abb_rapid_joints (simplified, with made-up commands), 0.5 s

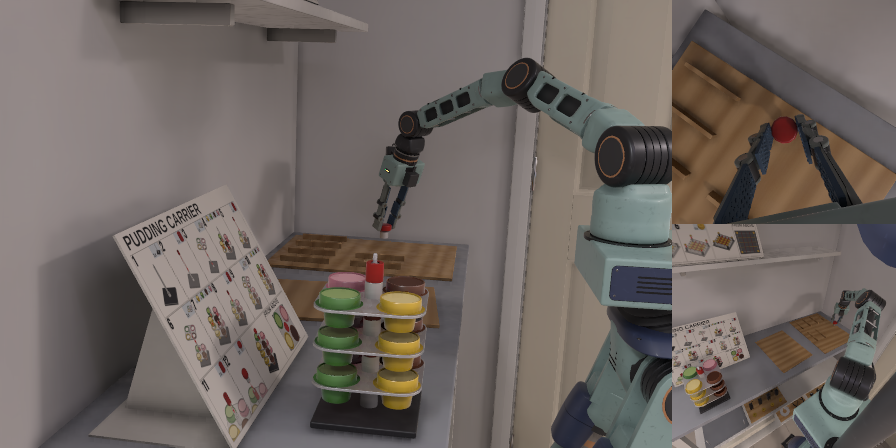R joints 65 68 30 51 -32 47 5, 501 -606 71, 25 -24 -94, -70 -71 0, 36. Torso joints 407. Base. Camera 368 1407 474, 13 -97 -20, -99 -14 3
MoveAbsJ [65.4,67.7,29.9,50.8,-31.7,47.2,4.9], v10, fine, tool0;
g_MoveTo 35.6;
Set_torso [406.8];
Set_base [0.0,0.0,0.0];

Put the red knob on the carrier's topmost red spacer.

MoveAbsJ [71.5,51.6,36.3,77.6,-31.9,40.8,-0.8], v300, fine, tool0;
g_MoveTo 25.9;
Set_base [0.0,0.1,0.0];
